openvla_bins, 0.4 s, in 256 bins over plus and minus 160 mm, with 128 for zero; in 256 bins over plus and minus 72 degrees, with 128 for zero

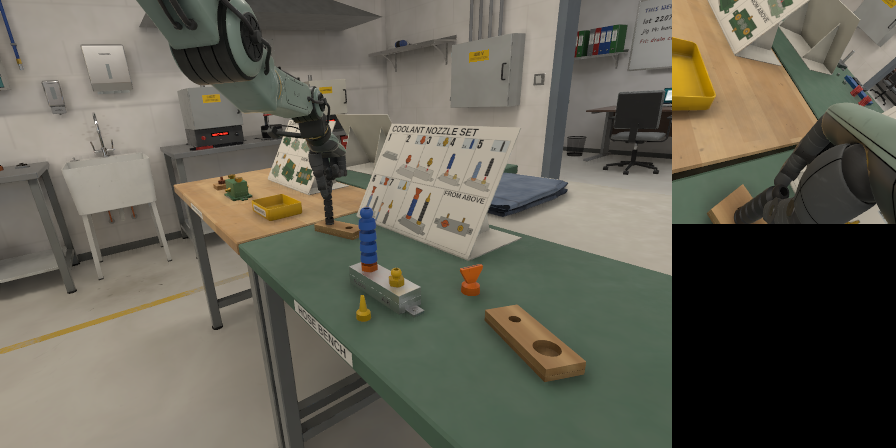R -25 -95 1012, 9 93 36, 32 -37 87, 5, tips 19 38 150, 21 72 151, 8 53 90, -13 49 80. Camera 1200, -8 -94 -33

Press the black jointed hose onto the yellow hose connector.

127 119 125 128 128 128 0 129 136 126 130 120 126 128 128 123 128 128 124
